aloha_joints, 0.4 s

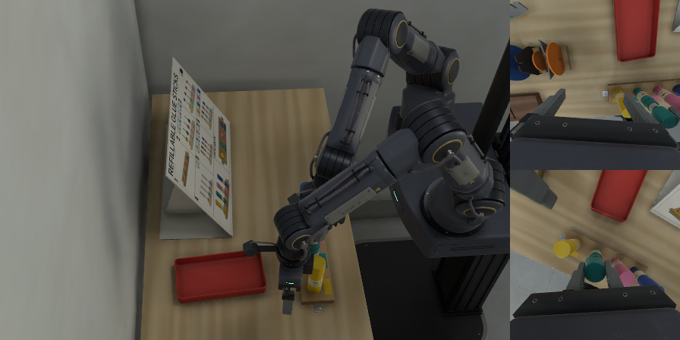R joints -47 60 4 79 -25 52 36, 413 194 157, 12 7 -99, 50 -87 0, 35. L joints -6 33 -28 88 -5 56 -25, 492 350 182, -1 0 -100, -18 -98 0, 110. Torso joints 556. Base. Camera 636 1059 1430, -6 -64 -77, -100 7 1
[-0.103, 0.571, -0.497, 1.543, -0.088, 0.980, -0.444, 1.00, -0.818, 1.042, 0.078, 1.375, -0.440, 0.908, 0.622, 0.32, 0.556, 0.000, 0.000, 0.000]

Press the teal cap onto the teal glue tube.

[-0.104, 0.570, -0.497, 1.546, -0.088, 0.978, -0.443, 1.00, -0.817, 1.038, 0.075, 1.382, -0.439, 0.906, 0.629, 0.23, 0.556, 0.000, 0.000, 0.001]
